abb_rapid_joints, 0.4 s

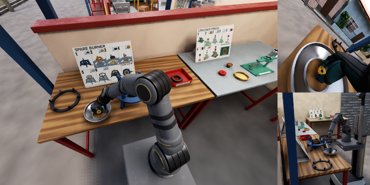R joints -10 29 23 109 42 20 -80, 420 298 836, 0 0 -100, 33 94 0, 23, tips 13 21 105, 17 56 105, 4 57 106. Torso joints 489. Base. Camera 14 139 1456, 62 -17 -77, -27 -96 0
MoveAbsJ [-9.7,29.3,23.2,109.3,41.8,20.1,-79.8], vmax, fine, tool0;
g_MoveTo 22.9;
Set_thumb [12.9,21.0,104.5];
Set_index [17.3,56.5,105.2];
Set_middle [3.5,56.7,105.5];
Set_torso [489.0];
Set_base [0.0,0.0,0.0];

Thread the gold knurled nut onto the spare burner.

MoveAbsJ [-10.9,19.4,19.8,103.2,34.9,38.0,-73.0], vmax, fine, tool0;
g_MoveTo 7.8;
Set_thumb [13.8,38.0,99.5];
Set_index [16.9,47.8,103.1];
Set_middle [3.2,50.3,102.7];
Set_base [-0.1,0.1,0.0];
